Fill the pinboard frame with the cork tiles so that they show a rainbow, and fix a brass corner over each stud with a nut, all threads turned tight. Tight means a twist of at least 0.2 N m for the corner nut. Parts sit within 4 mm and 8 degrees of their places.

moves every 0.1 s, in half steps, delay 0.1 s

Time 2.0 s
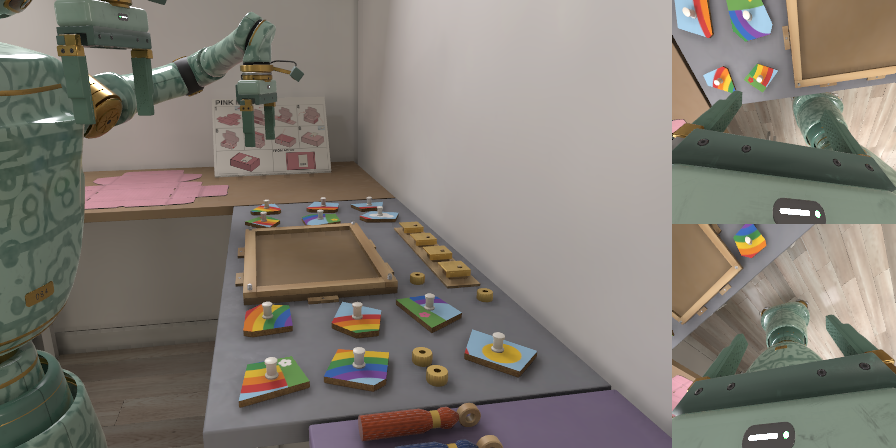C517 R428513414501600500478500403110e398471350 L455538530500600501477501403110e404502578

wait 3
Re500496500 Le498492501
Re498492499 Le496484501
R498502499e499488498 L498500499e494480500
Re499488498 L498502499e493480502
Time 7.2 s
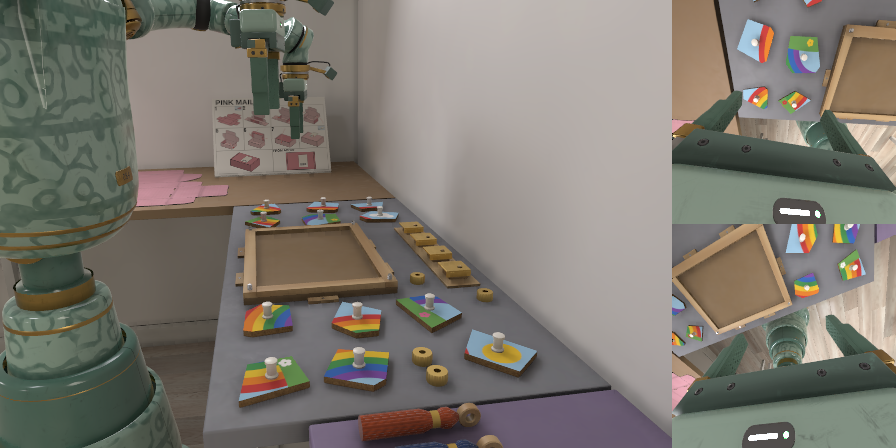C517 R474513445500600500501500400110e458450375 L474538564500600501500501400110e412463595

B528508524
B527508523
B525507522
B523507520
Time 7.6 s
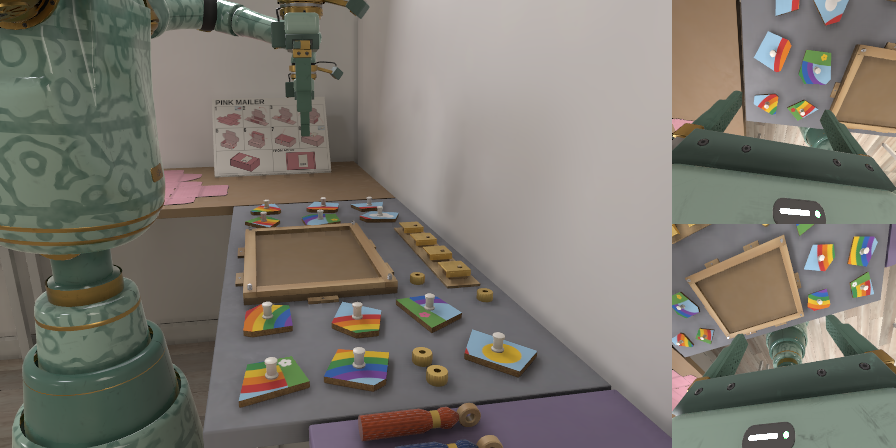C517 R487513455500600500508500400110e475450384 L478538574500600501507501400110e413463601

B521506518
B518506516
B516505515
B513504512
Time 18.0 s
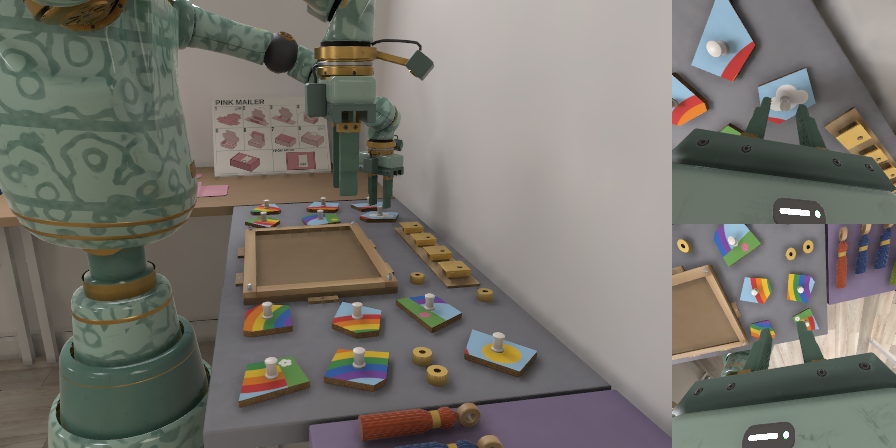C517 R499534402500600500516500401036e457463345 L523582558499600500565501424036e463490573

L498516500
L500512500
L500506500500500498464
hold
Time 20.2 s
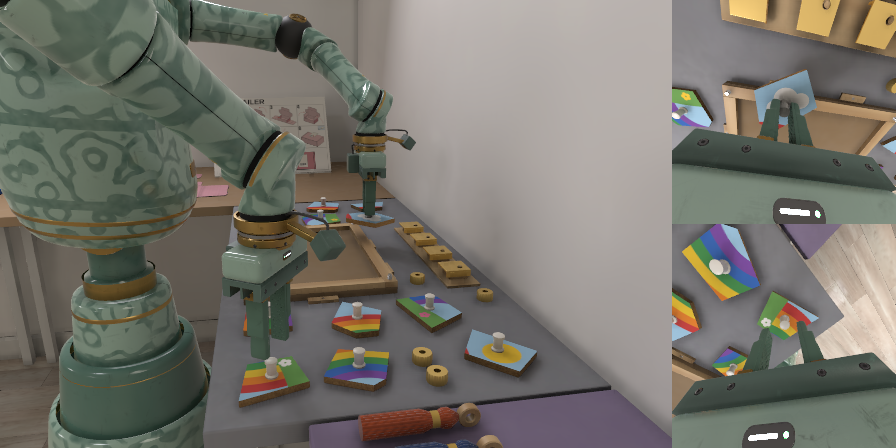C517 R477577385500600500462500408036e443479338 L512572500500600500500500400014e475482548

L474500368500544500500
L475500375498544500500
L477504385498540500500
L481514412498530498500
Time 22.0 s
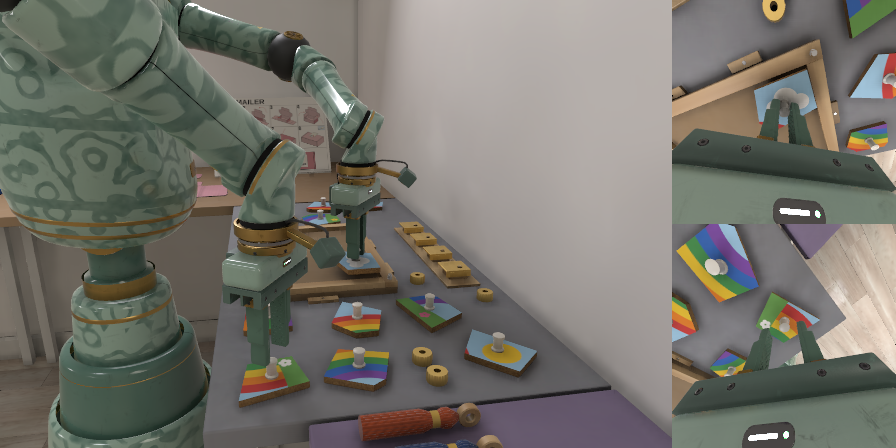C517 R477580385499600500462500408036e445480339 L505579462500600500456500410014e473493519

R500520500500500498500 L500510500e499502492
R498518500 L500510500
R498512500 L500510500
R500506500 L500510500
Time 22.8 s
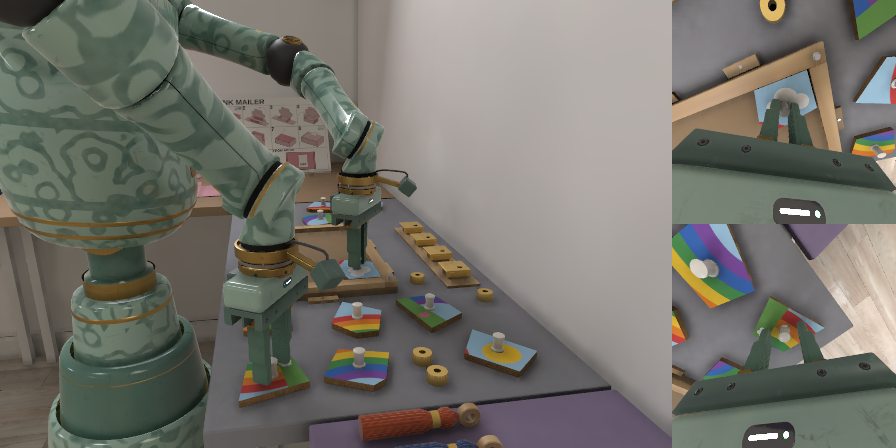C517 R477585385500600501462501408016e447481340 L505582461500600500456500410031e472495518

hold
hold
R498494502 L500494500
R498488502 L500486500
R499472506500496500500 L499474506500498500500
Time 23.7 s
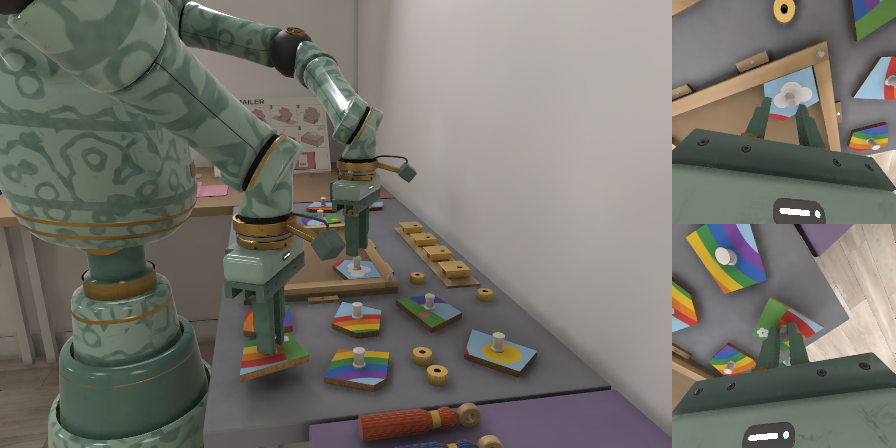C517 R476575391500600501475501403014e447479340 L506576467501600500461500408036e475489528

R487478623500420500500 L515496624502466500500e501474601
R486490631500414500500 L514500632502464500500e492476604
R485496633500414502500 L514498634500464500500e487478599
R486498633500414500500 L512500633500464502500
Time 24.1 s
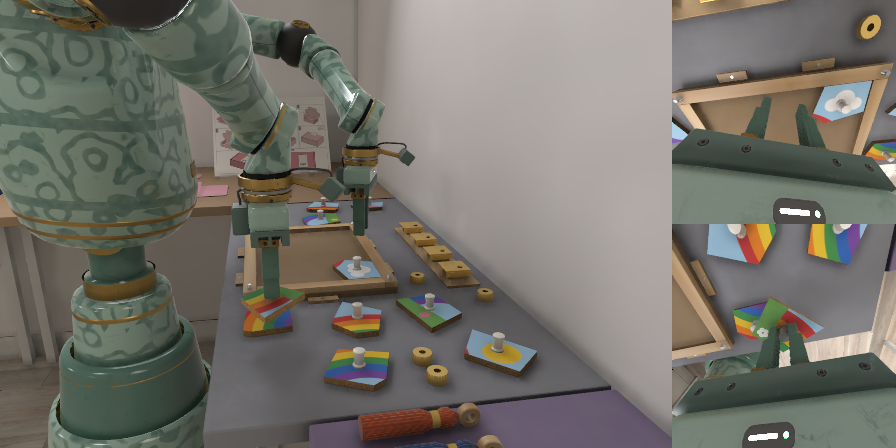C517 R474571413500600500524500403014e464482350 L508575489501600500481500402036e475485544

R486498633502414500500 L514500634500464502500
R486498633502414500500 L514500634500464500500
R483498635502414502500 L514498634502464500500
R483498635502414500500 L514498634502462500500
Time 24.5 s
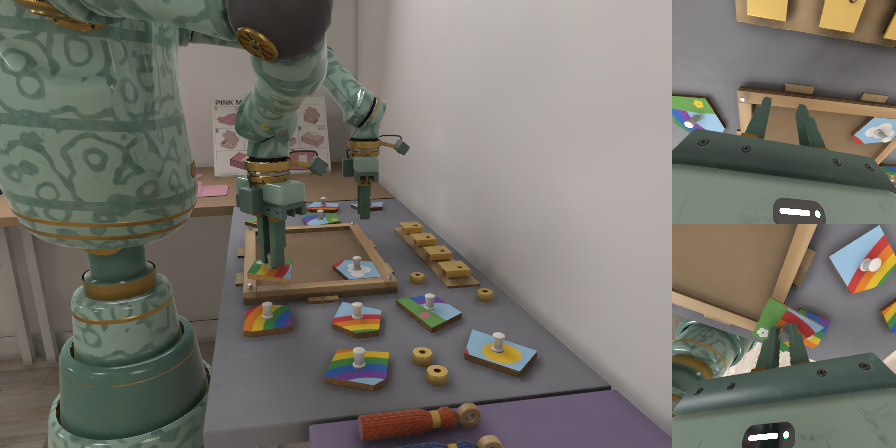C517 R471571444500600500581500442014e489487384 L511575521500600500511500401036e467482568

R483498635502414500500 L514500632500462500500
R484500633502414500500 L514500634500464500500e463494555
R486498633502414500500 L514498634500464500500
R486498633502414500500 L514498632502464500500
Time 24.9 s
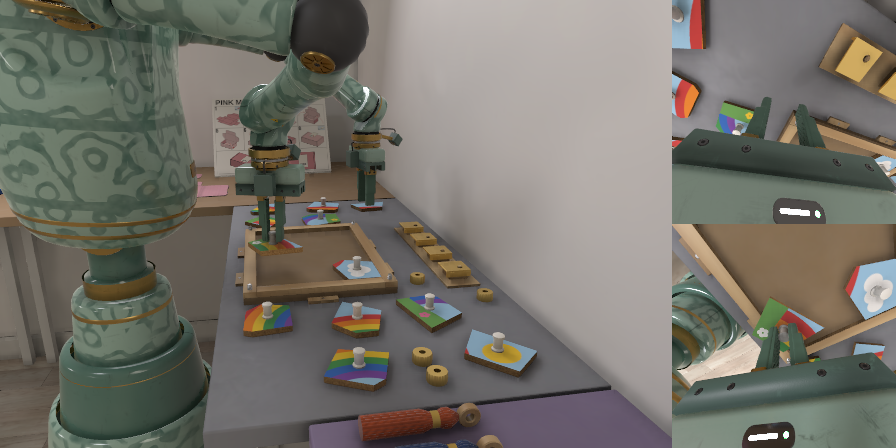C517 R467571472500600500600500500014e494490413 L514575549500600500537500407036e460481580

R486498633502414500500 L512500629502464500500
R486500631502416500500 L514500621500466500500
R487504621502422500500 L512502607500472500500
R489512595502438500500 L507510574502480500500
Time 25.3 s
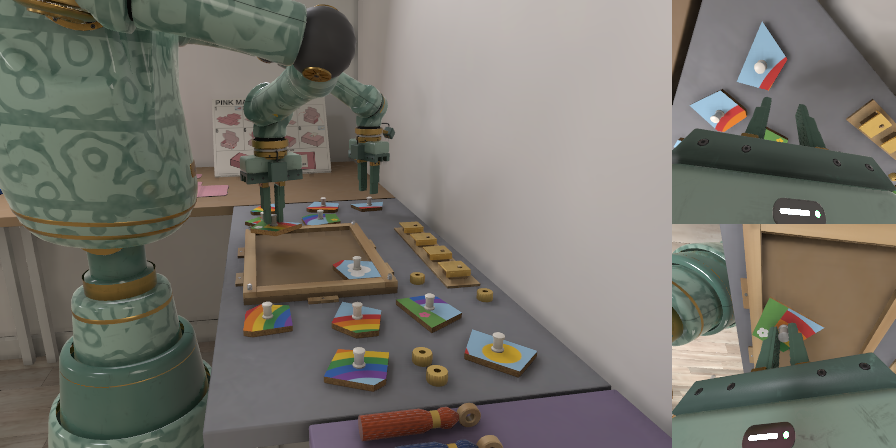C517 R464571499500600500582501558014e488493438 L517575575500600499559500419036e455484585

R494522566502456498500 L504516541502488498500
R499526534502476498500 L503514517
R500522512502490498500 L501508504
R502514500 L500504500500500500500
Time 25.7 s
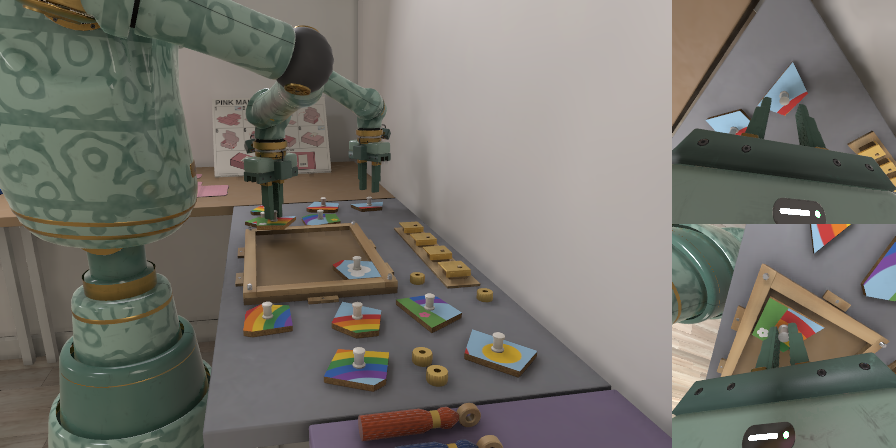C517 R462575512500600500563500578014e483498446 L518578583500600500565500424036e455487584

hold
hold
hold
hold
R498500500
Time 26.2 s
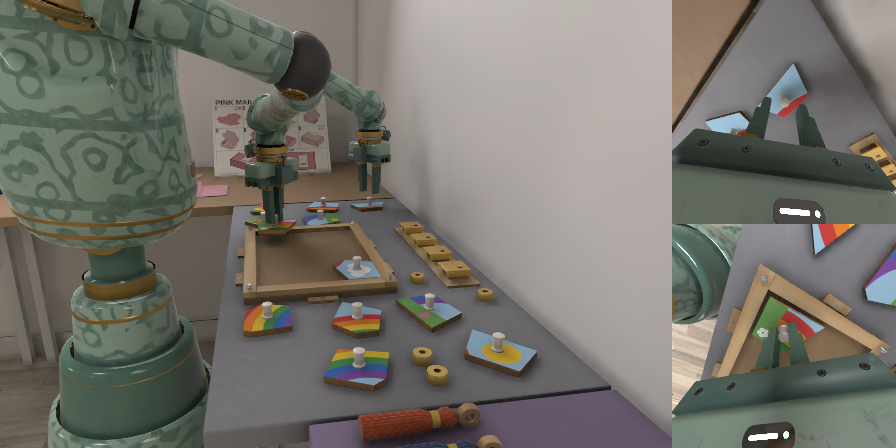C517 R463576512500600501562499578014e483498446 L518578583500600500565500424036e455487584

R496502499 L498502500
R496506499498502500500 L498510498
R496508499 L498516498
R498512500 L500520500
R498512498 L500520500
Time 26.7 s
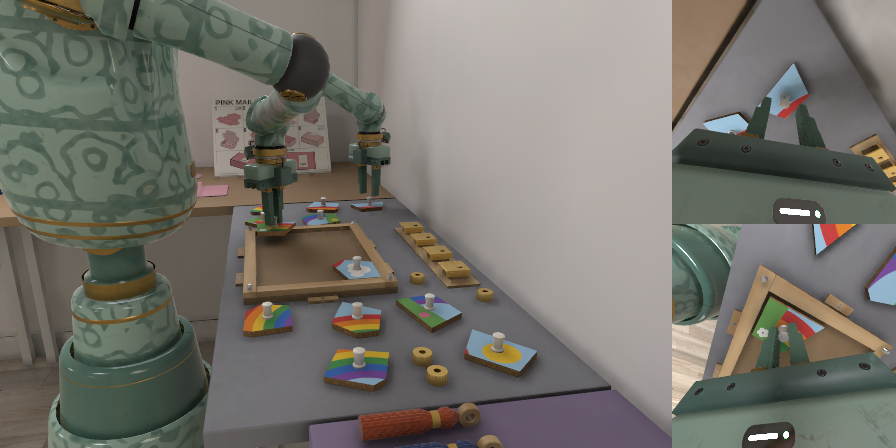C517 R462578512500600500563500578014e482499446 L517581583500600500565500424036e455489583

R498512498 L500520498
R500512500 L500518500
R500512500 L500512500
R498510500 L498506500
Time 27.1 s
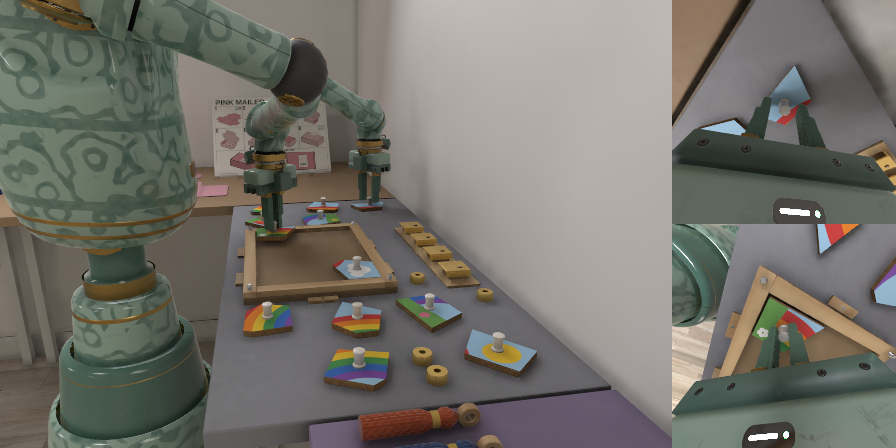C517 R462580512500600500563500578014e481501446 L518585583500600500565500424036e456492581

R496506499
R496504501500500500522 L500500500500500500464
hold
hold
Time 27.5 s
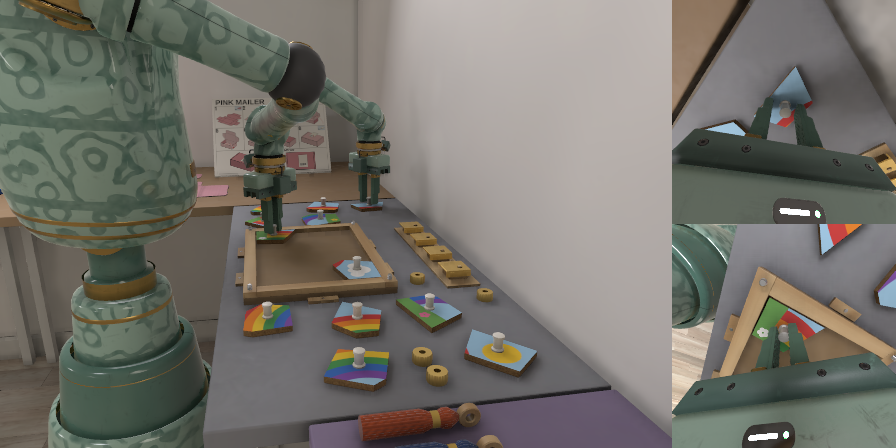C517 R461582512500600500563500578035e481502447 L518586583500600500565500424014e456493581

hold
R500498500
R500494500 L498494500
R500486498 L498488498
R503474492 L499470494500502500500e500472512
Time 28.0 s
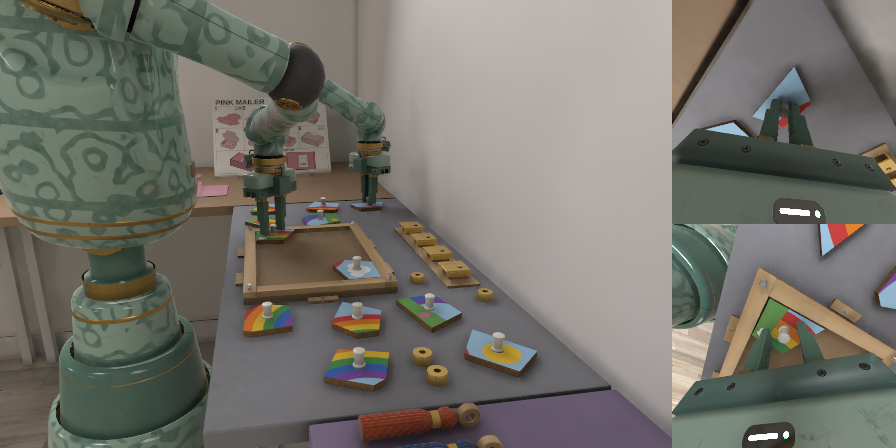C517 R462581512500600500563500578036e481501447 L518585583500600500565500424014e456492581

R507466483 L497454481500508500500
R519468458 L493444454500520500500
R528478434 L489446425500534500500
R543490405 L486460397500548500500
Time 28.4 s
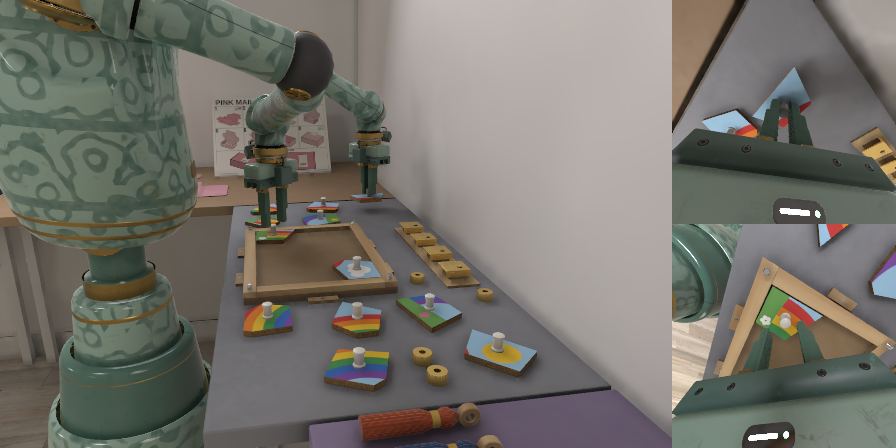C517 R464575506501600500563500578036e487496439 L517576577501600500557500418014e455483585

R552496387500502502500 L483476376500556502500
R555500379 L480490367500560502500e529486470
R555500377 L480494365500562500500
R555500377 L480498365500562500500
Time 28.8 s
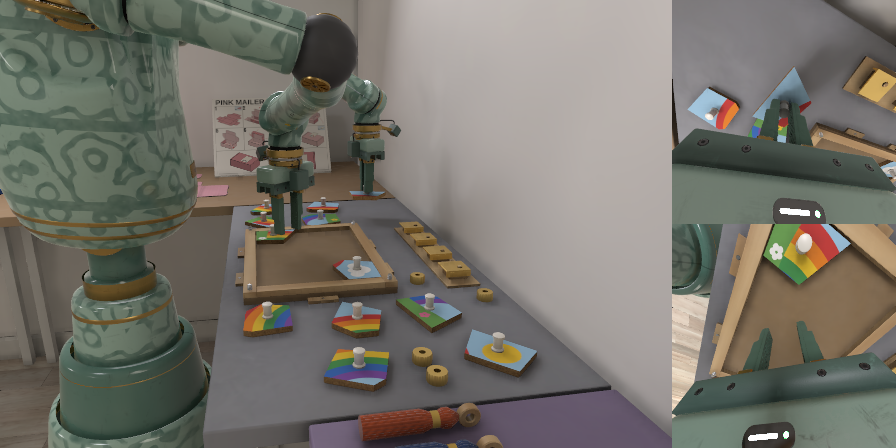C517 R475574483500600500564500577036e493493414 L514572552500600500520500402014e460480580

R555500377500502500500 L482498368500562500500
R553500377 L482500368500562500500
R555500377 L480500367498562500500
R555500379498502500500 L480500365498560500500
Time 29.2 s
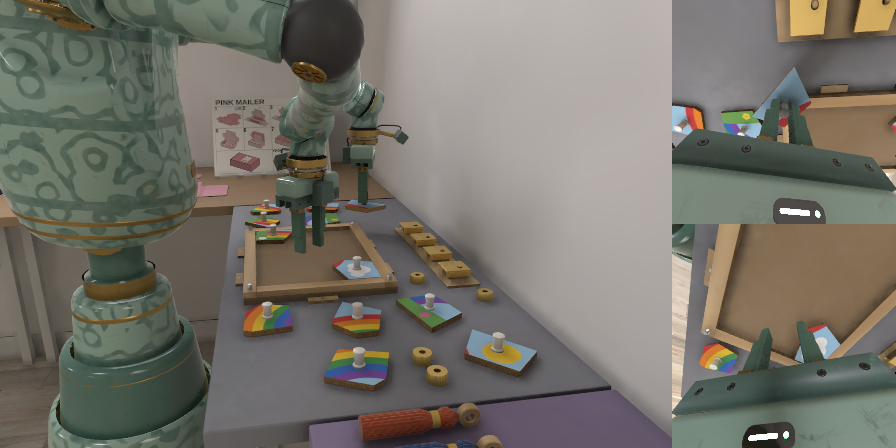C517 R485574461500600501564499577036e491491394 L511572527500600501481501402014e466481571

R555500381 L482498368498560500500e537510415
R552500383 L482500370500560500500
R549500390 L481500374500558500500
R538506413500502502500 L482508392498550500500
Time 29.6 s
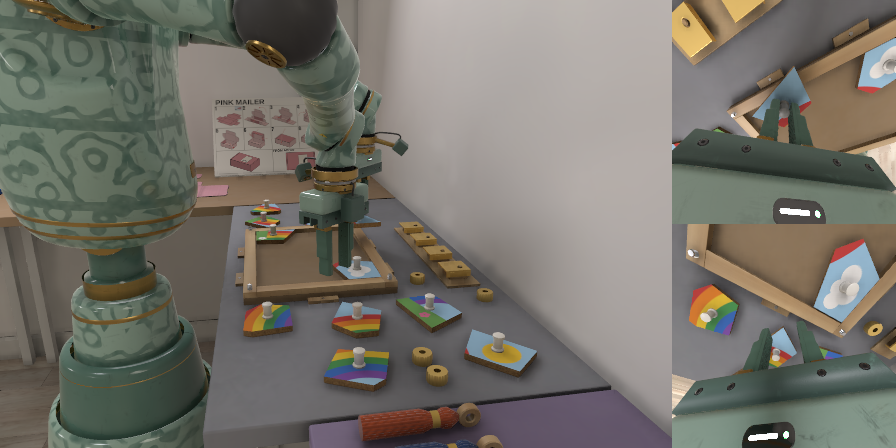C517 R498575433500600500565499576036e481486368 L506572496500600501436500423014e474485549

R526512439 L488518417498538500500
R515514468 L493526452498524500500
R506514489 L497524477
L499516494500502498500
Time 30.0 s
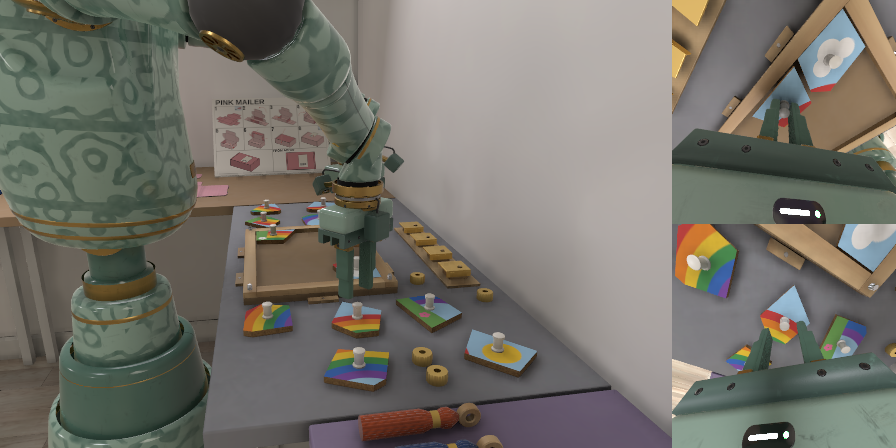C517 R504577421499600501565500576036e478487364 L504576481499600500419500441014e475490539

R500502500 L500506498500500498500
hold
hold
hold
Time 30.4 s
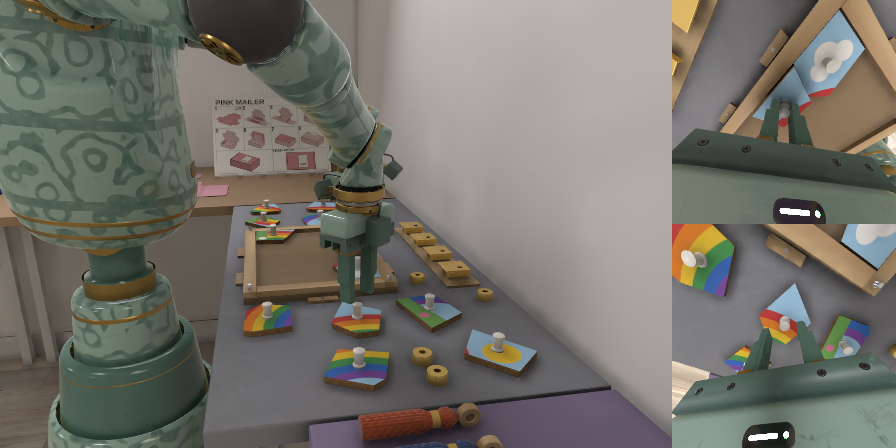C517 R504578421500600500565500576036e478487364 L504577481500600500419500441014e475490539

L498500502
hold
R500498502
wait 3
R498500502 L500500500500502500500
R498502502 L498502502
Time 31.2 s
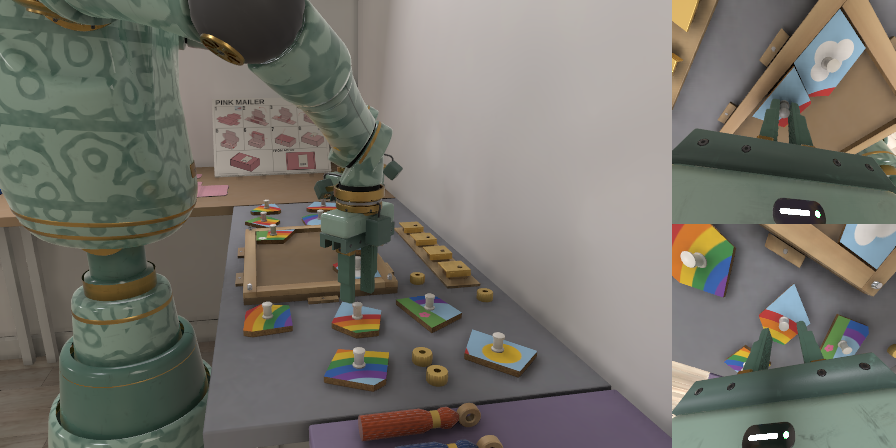C517 R504578422500600500565500576036e478487364 L504578481500600500419500441014e475491539

R498508502 L498504502
R500514502 L498508502
R500518502 L498510500
R498520502 L498510500
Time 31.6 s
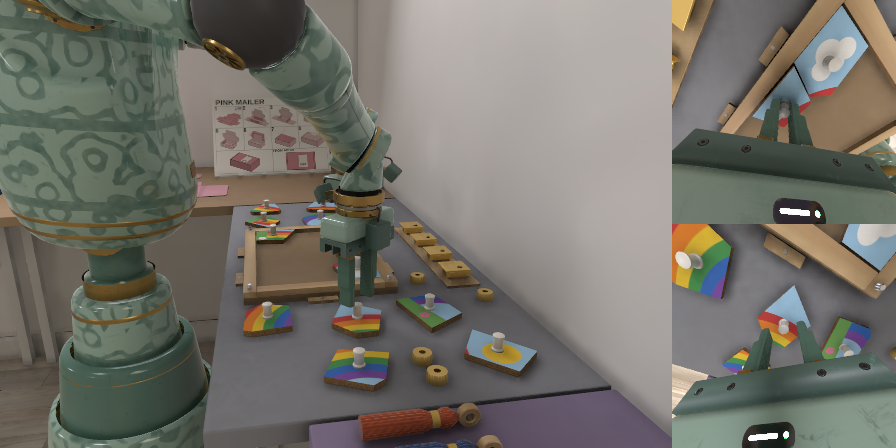C517 R504580422500600500565500576036e478488365 L504579481500600500419500442014e474492539

R498520500 L500510500500502500500
R500516500 L500512500
R500510500 L502512500
R500506500 L502510498
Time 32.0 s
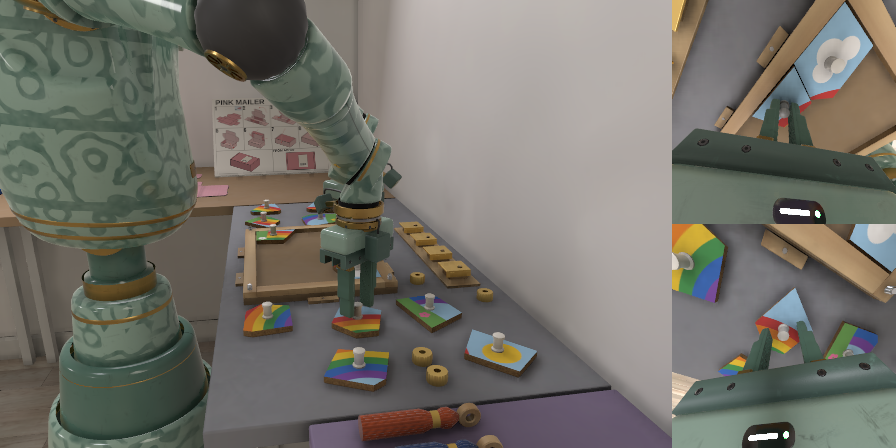C517 R504584422499600500565500576036e479490366 L504582481500600500418500442014e474494538

L502506498
R500500500500500498464 L500502498500500500522
hold
R498498500
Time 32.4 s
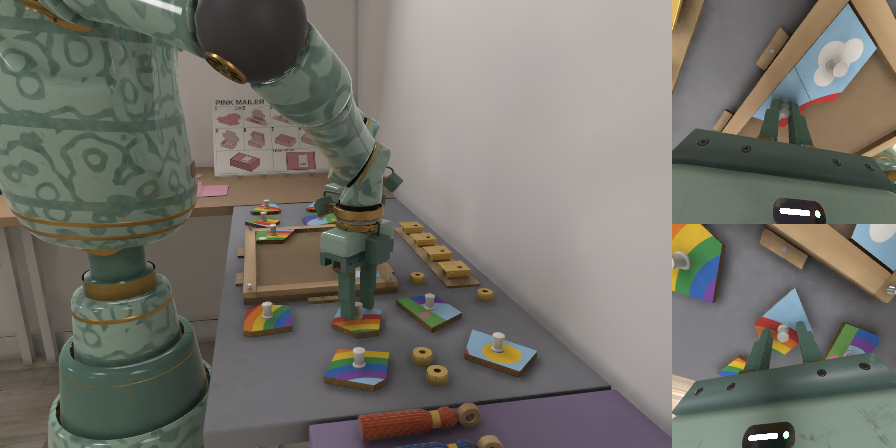C517 R504584422500600500565500576014e478491366 L505583481500600500418500442036e474494537

hold
hold
R500494500 L500494500
R500488500 L500488502
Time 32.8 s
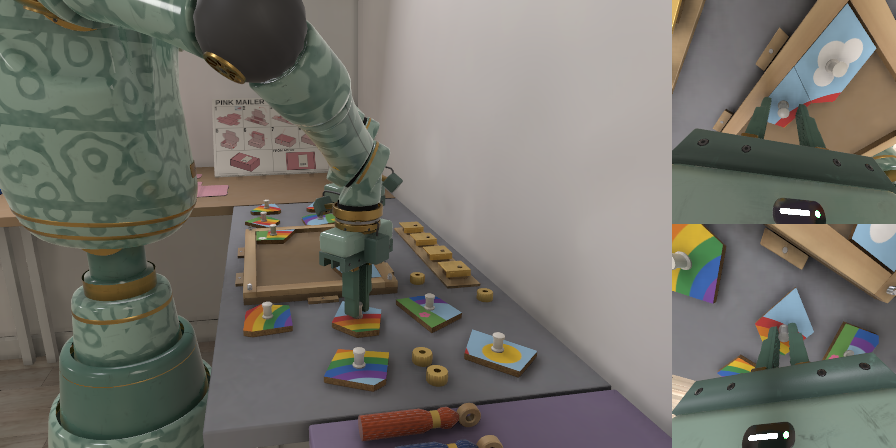C517 R504584422500600500565500576014e478490366 L505582480500600500418500442036e474494537

R500470502500504500500 L497474506500498500500
R497456508500512500500 L490464515500496500500
R492448515498530502500 L476468539500490500500
R488448524498548502500 L464478565500486500500e495466570
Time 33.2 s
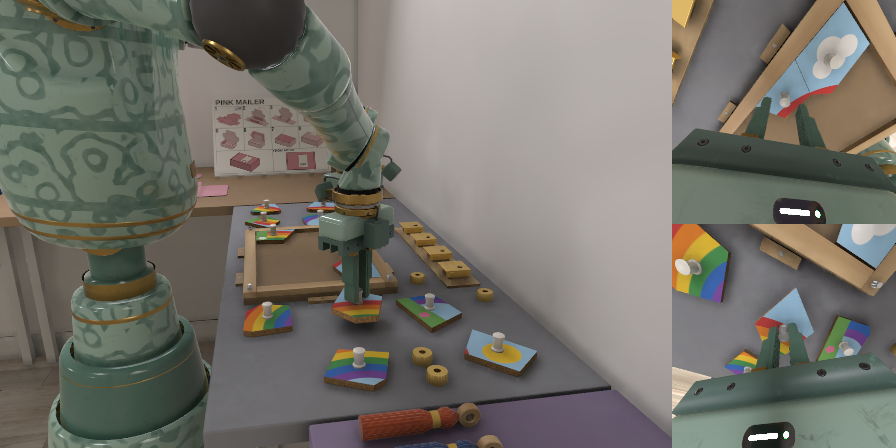C517 R503576423500600500573500568014e478487365 L502577484500600500420500440036e474489543

R485462534500566500500 L449490591500480500500
R483478542500580500500 L439496608500476500500
R481492544498586500500 L433500617502474502500
R481496544498588500500 L433500619502472502500
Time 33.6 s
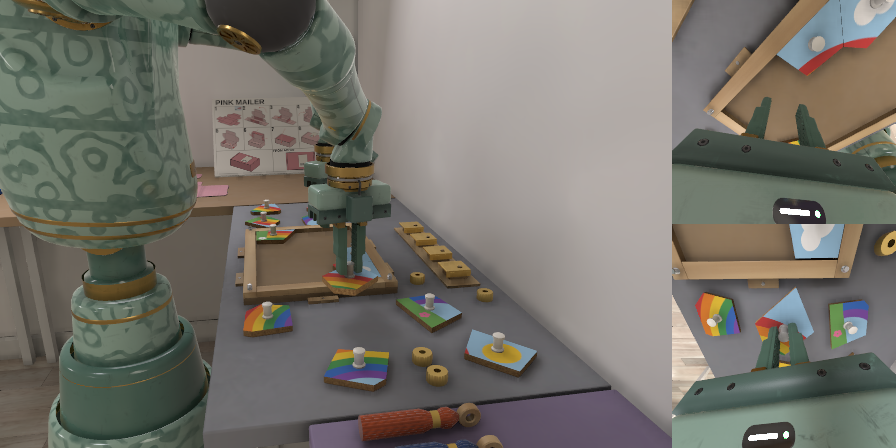C517 R500571431500600500598500522014e482485369 L491575505500600500431500428036e469484564

R481500542500590498500 L433500619500472500500
R481500542500590498500 L431500619500474500500
R479500543500588500500 L431500619502474502500
R479498543500588500500 L433502619502474502500
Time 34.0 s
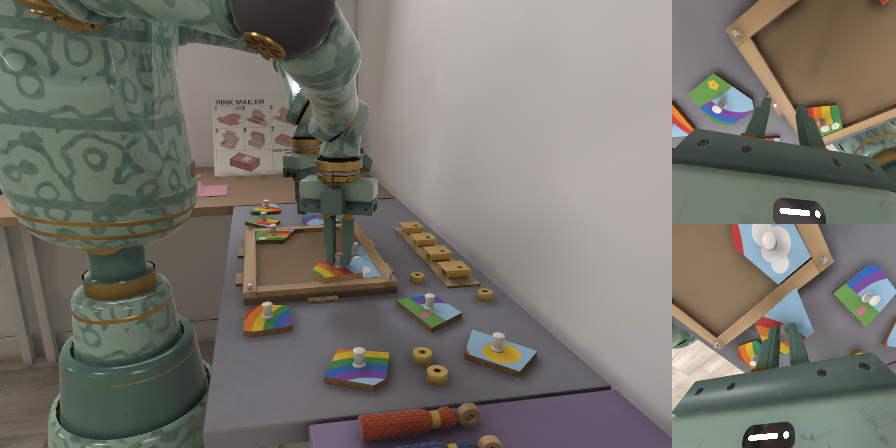C517 R497571439500600500594500467014e484485373 L479575526501600499444500417036e459482581

R481498544500590500500 L433502617502474502500e387498590
R481498544500590500500 L433500619502472500500e372502581
R481500542500590498500 L433500619502472500500
R481500542498588498500 L434500615500474500500e358494555
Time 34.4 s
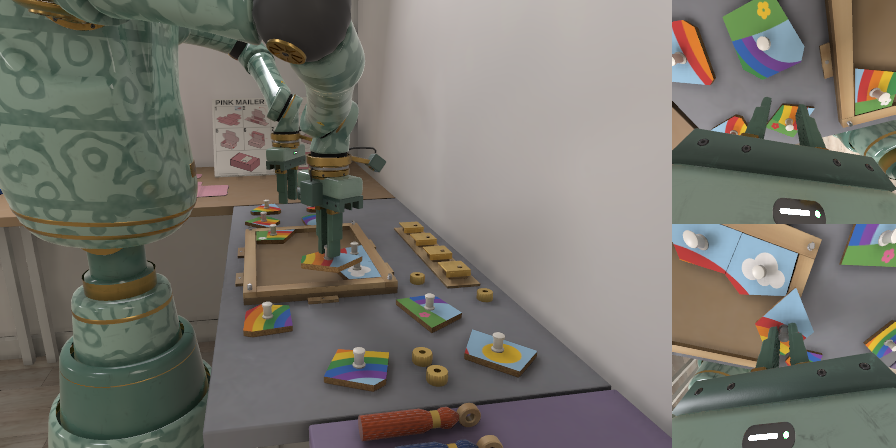C517 R492571449500600500549500413014e489487383 L463575554500600500464500407036e428480603

R484504538500582500500 L436500612500476500500
R485508534500572500500 L441502604502476500500
R488518524500552500500 L455508580502482500500
R494526515500532498500 L469512554502488500500
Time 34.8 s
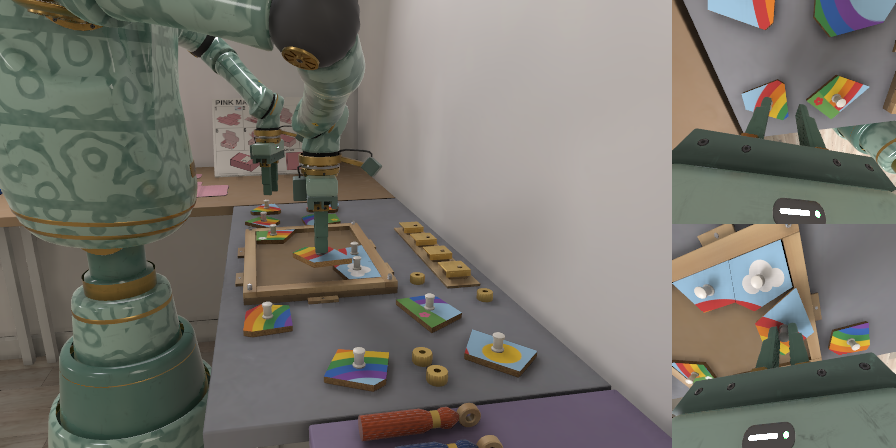C517 R489573456500600500501500400014e491489390 L451576575500600500479500402036e404478609

R497524506 L486514528
R500516500500504500500 L495512509
L500508500500498500500
hold
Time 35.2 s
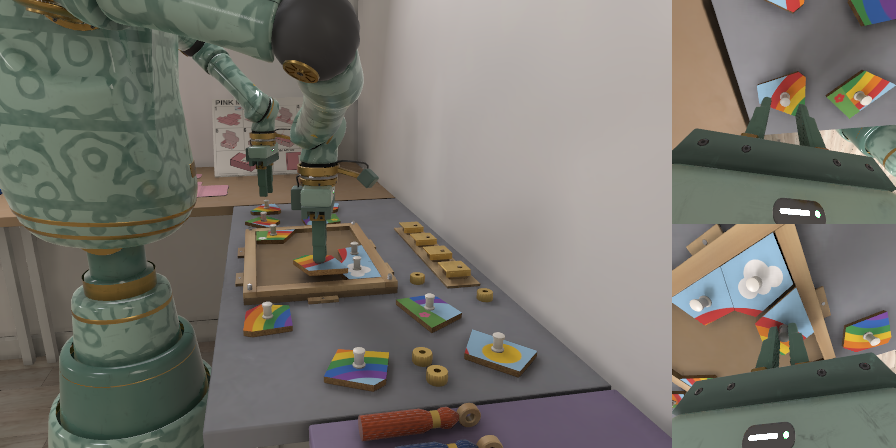C517 R489577457500600500494500400014e491491391 L449578578500600500482500402036e402478609

L500500500500500500500
hold
hold
R498500502502502498500 L500500500
R498502502 L498504498
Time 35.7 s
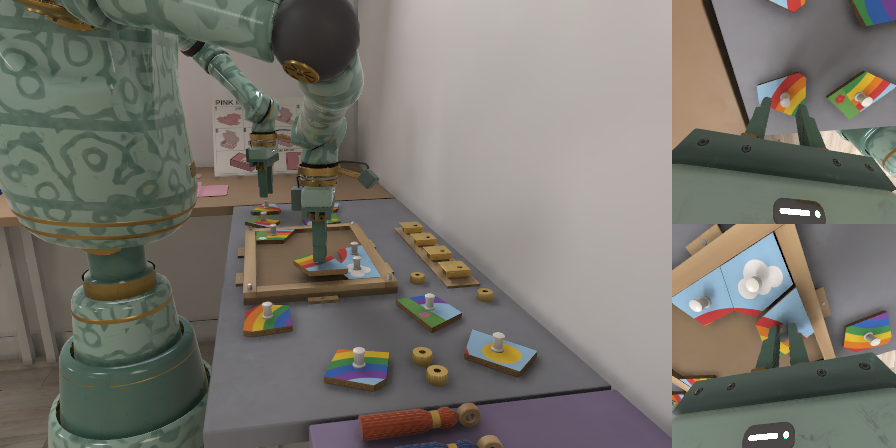C517 R489577457500600500494500400014e491491391 L449579578500600500482500402036e402478609

R498504502 L498510498
R498508502502500498500 L498516498
R498510502 L498518498
R498510500 L498520498
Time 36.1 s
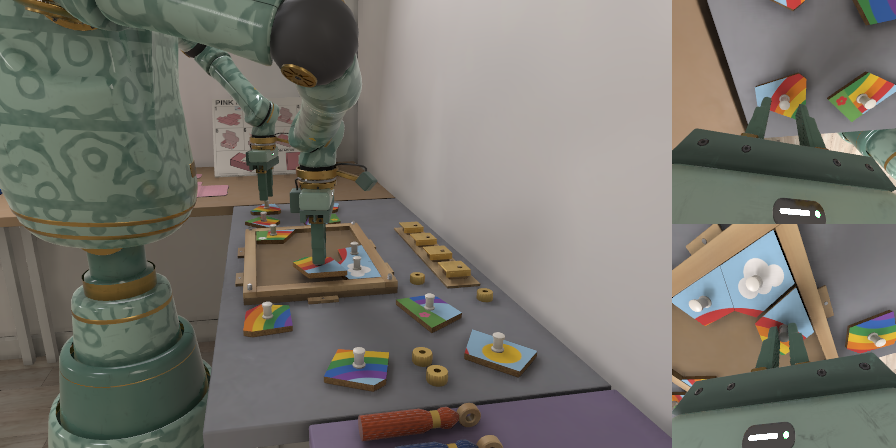C517 R488578457501600502493502400014e490493391 L449582578500600500482500402036e404479609

R500510500 L500520500
R500510500 L500518500
R500510500 L500510500
R502508498 L500506500
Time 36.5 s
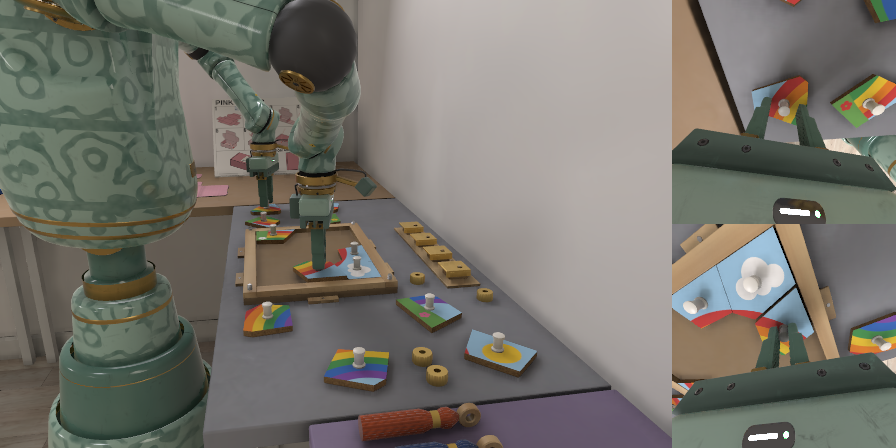C517 R489580458501600502493502400014e490494391 L449585578500600500482500402036e406481609

R502506498
R502502498500500500522 L500500500500500500464
R500500500
hold
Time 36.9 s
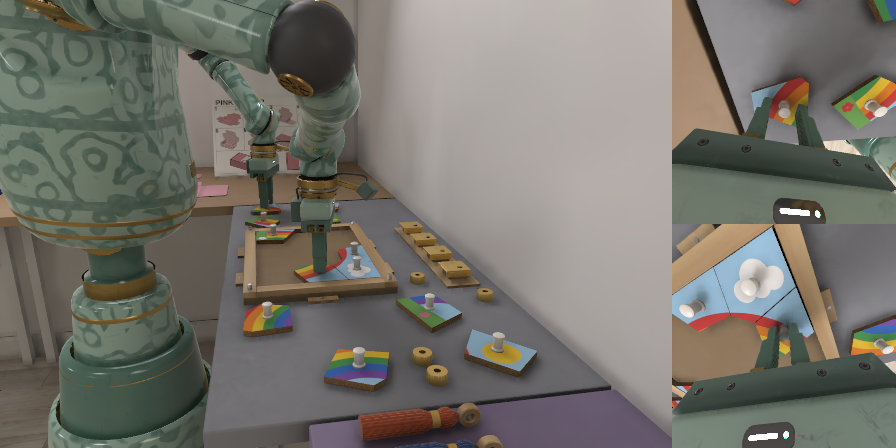C517 R489581457501600502493502400036e490495391 L449586578500600500482500402014e406481609

hold
hold
R500494500 L498494500
R500488498 L498486498
R505474495 L501470492
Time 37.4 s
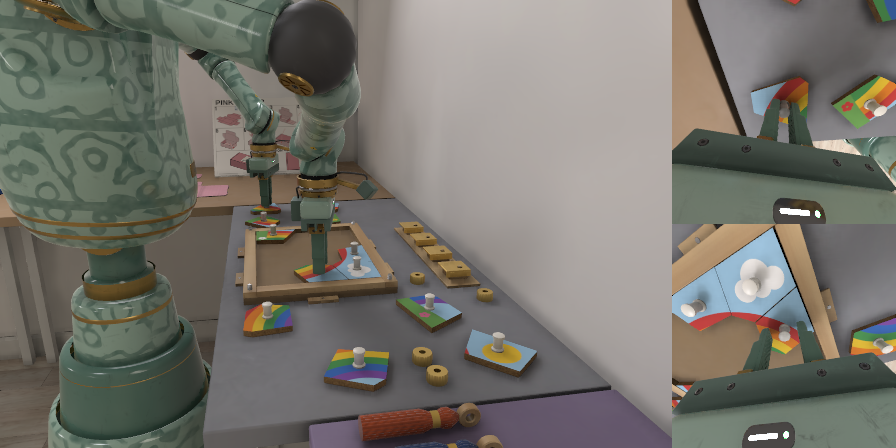C517 R489580457501600502493502400036e490494391 L449584578500600500482500402014e405480609

R514466490 L506456485
R536468475500496500500 L516446460500498500500
R559480459500492502500 L527448431500496502500
R586490440500488502500 L541460403500496502500
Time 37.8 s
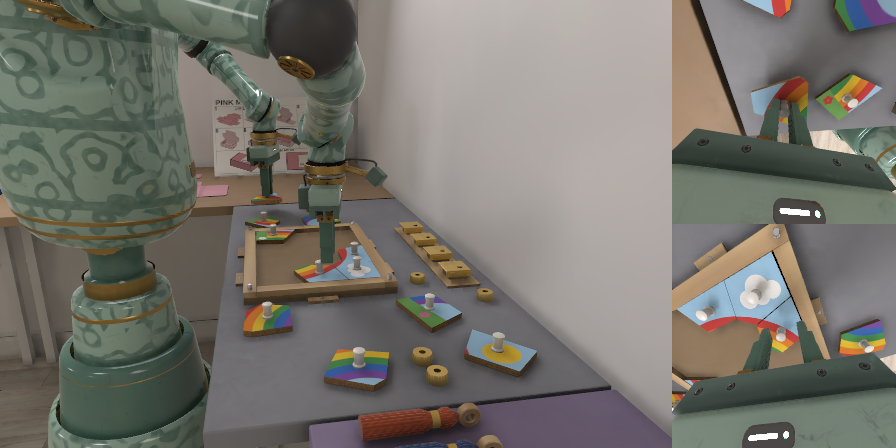C517 R496574453501600502496502400036e489489386 L452574570500600500483500401014e407479609

R602498431498488502500 L548478386500496502500
R609500426498488500500 L551490378500494500500
R607500425498486500500 L549496376e634520448
R598500430498486500500 L550500374498494500500
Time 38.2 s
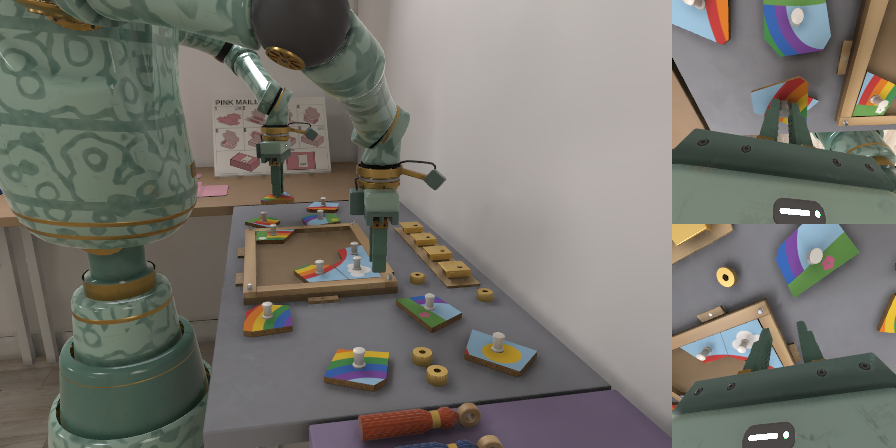C517 R518574438500600501505501400036e487488380 L463572546500600501487501401014e432483601

R582504442500488500500e502500502 L549500376498494500500
R557510460e503504509 L549500378498494500500
R532514479498496498500 L546502386498494500500
R511514492 L537510406
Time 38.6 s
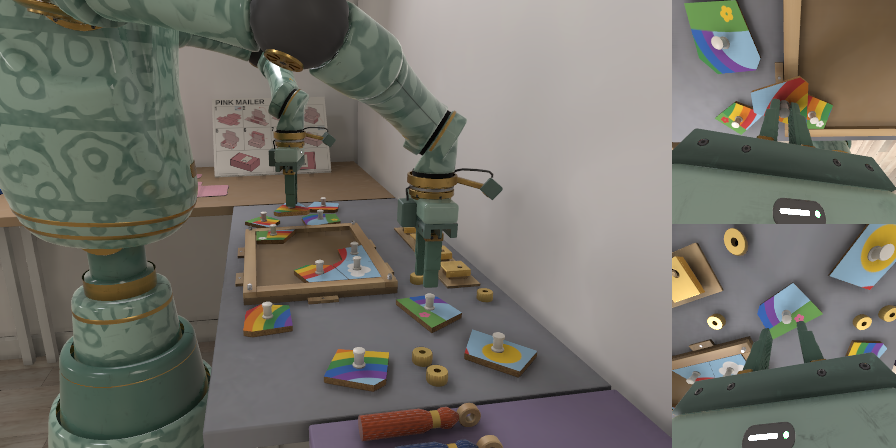C517 R531576429500600500511500401036e487489381 L473572520500600500491500400014e455487584

R504508499 L529520430500498500500
R500502500500500500500 L516524460500498498500
R498500502 L507522483
L500514498
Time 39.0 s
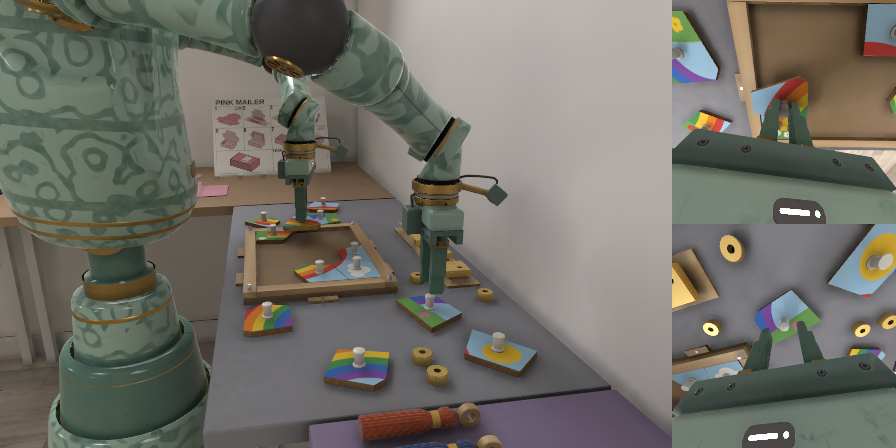C517 R532577428500600500511500401036e487489381 L478576510500600501493501400014e462491574

hold
hold
L500500500
hold
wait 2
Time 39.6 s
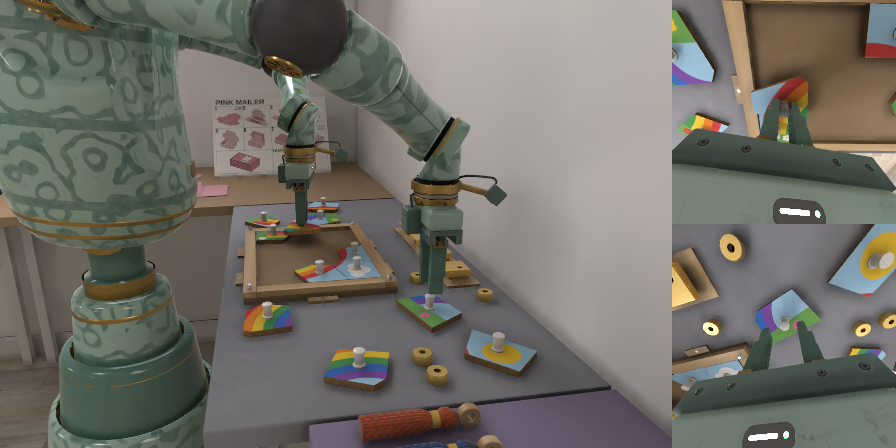C517 R531577428500600500511500401036e487489381 L478577510500600500493500400014e462492574

R500500500
R500504500 L500498500
R498510500 L502500498500502500500
R498514498 L504502499500504500500
R500518498 L502504498500504500500
R500520500 L500508498
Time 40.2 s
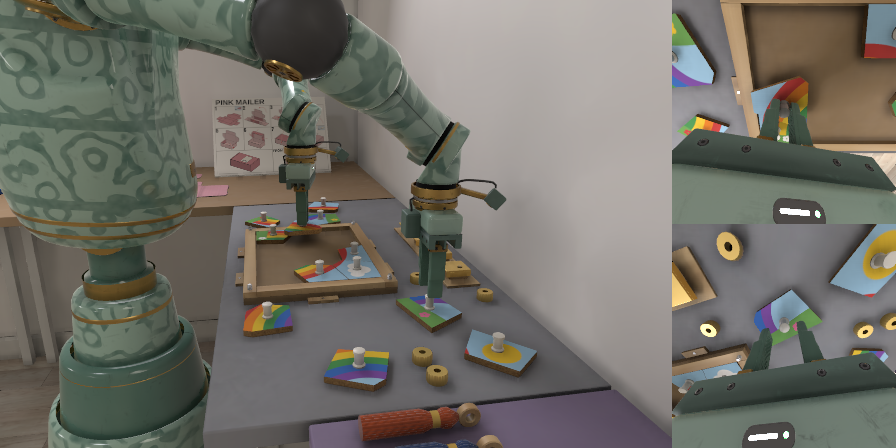C517 R531580428500600500511500401036e487491382 L478578510500600500491500400014e462492573

R500520502 L500510498
R498518500 L500512500
R500512498 L500512500
R500506500 L498512500
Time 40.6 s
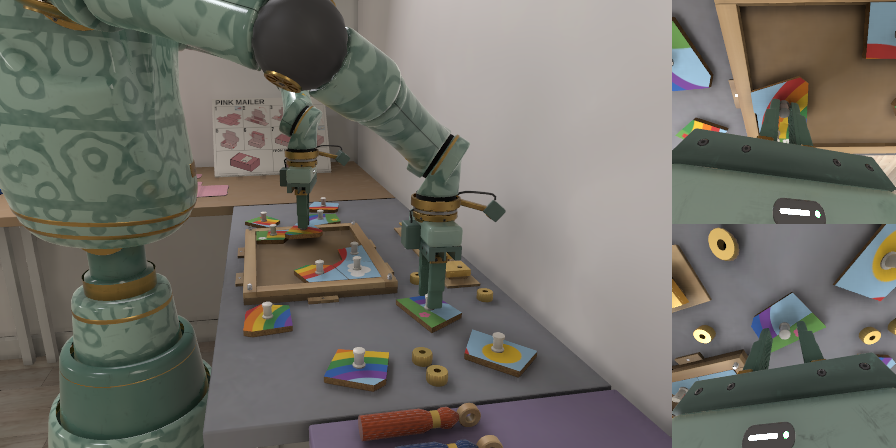C517 R531584428500600500511500401036e487494383 L478580510500600501490501400014e462494573

L498510500
L498510502
L498506502
R498500500500500500464 L498504502500500500522
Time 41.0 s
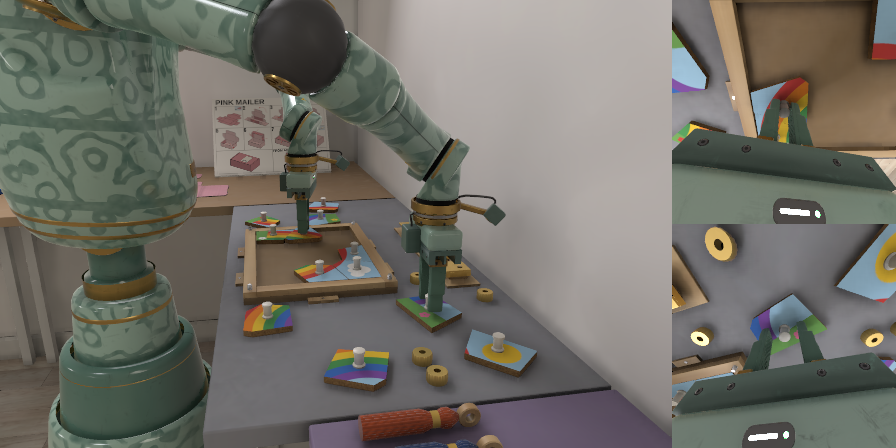C517 R532585428500600500511500401036e487494384 L478583510500600500490500400014e461495572

hold
hold
hold
R500498500 L500498500
R500494500 L500494500
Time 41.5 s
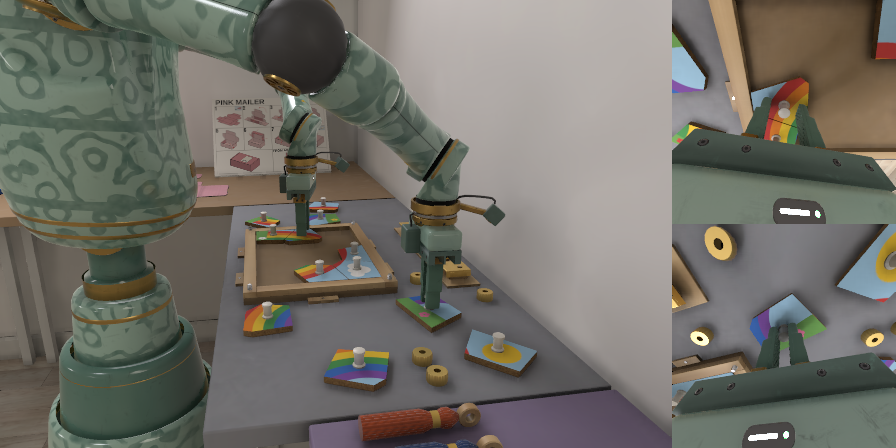C517 R531585428500600500511500401014e487494383 L478583510500600500490500400036e461495573

R498486500 L498486502
R493470503 L495474505
R486456512500502500500 L490464515
R469446532500504500500 L474468536
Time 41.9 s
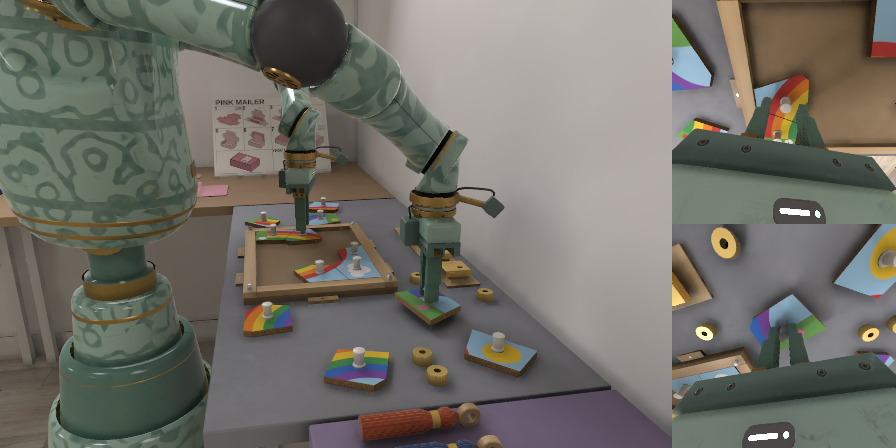C517 R530579429500600500511500401014e487491381 L477578512500600500490500400036e461492575

R445448552500506500500 L456478560
R424462571500508500500 L438490586
R410478583500508502500 L428496600
R403490590500510502500 L425500606
